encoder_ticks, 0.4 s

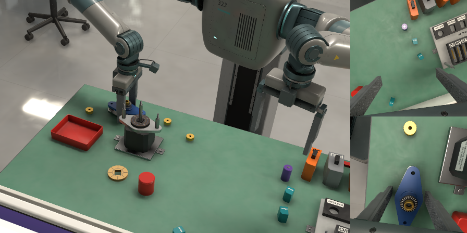R joints 107 38 -118 125 -89 68 -20, 488 -172 13, 0 0 -100, 97 23 0, 76. L joints 119 54 -98 96 108 -103 42, 582 371 265, 0 0 -100, 0 100 0, 128. Torso joints 614. Camera 1545 633 1051, -68 -40 -62, -56 83 8
3265,2479,704,3470,1033,2822,1822,76,3400,2664,930,3137,3278,877,2531,128,614

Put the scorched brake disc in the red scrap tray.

3264,2477,705,3467,1034,2822,1822,76,3400,2664,930,3136,3278,877,2531,128,614
